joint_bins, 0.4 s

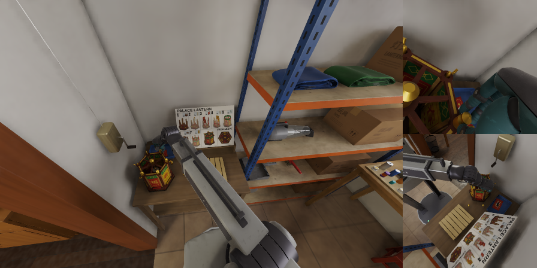R joints -30 92 78 15 -57 -24, 588 382 215, -1 1 -100, 64 77 1, 10, tips 14 35 122, 24 62 123, 5 57 122, -8 28 64, -17 31 55. Torso joints 697. Base. Camera 36 166 880, 71 -5 -70, -7 -100 0

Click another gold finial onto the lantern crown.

132 145 122 129 110 127 85 129 120 129 128 136 129 129 139 128 127 129 136 127 128 137 128 128 128 128
